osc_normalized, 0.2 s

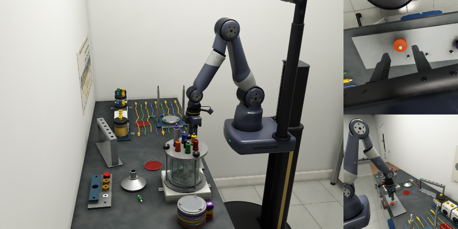R 361 38 942, 1 1 -100, -15 99 1, 45. Base. Camera 673 1534 1713, -12 -91 -39, -99 13 0

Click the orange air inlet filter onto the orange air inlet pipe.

[-0.003, -0.008, -0.033, 0.000, 0.013, 0.000, 0.17, 0.000, 0.000, 0.000]
